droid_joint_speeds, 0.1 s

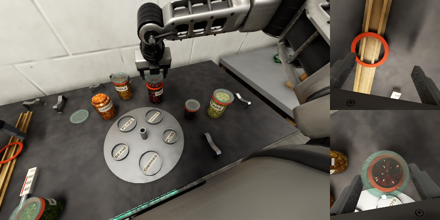R joints 105 33 -103 106 -103 80 86, 496 -120 149, 40 -8 -91, -19 -98 0, 75. L joints 90 74 -95 96 -91 85 26, 428 416 76, 1 0 -100, 8 -100 0, 91. Torso joints 405. Base. Head -20 52. Camera 111 -26 422, 58 -21 -78, -34 -94 0

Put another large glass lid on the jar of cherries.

[0.00, 0.00, 0.00, 0.00, 0.00, 0.00, 0.00, 0.40, -0.07, 0.09, 0.00, -0.26, 0.01, -0.01, -0.38, 0.18, 0.000, 0.000, 0.000, 0.00, 0.00, 0.00]
